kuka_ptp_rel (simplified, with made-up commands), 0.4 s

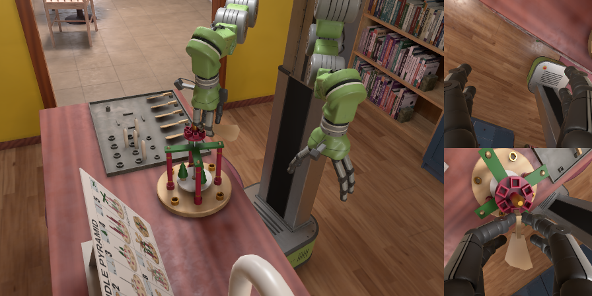R joints -43 48 32 27 73 -162 -103, 473 196 270, -13 -13 -98, -77 -61 18, 3, tips 19 -8 147, 18 11 148, -18 26 147, -18 -26 147. L joints 47 -26 96 46 65 -155 124, 332 498 237, 1 0 -100, 27 -96 0, 126, tips 18 74 147, 18 -74 147, -18 -74 147, -18 74 147. Torso joints 798. Base. Camera 965 945 879, -47 -64 -61, -83 56 4

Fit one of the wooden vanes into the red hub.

R: PTP_REL {A1 -0.61, A2 0.37, A3 -0.61, A4 -1.63, A5 -5.53, A6 4.64, A7 -4.55}
R: GRIP(0.0)
L: PTP_REL {A1 0.00, A2 0.01, A3 0.15, A4 -0.14, A5 0.06, A6 -0.07, A7 0.06}
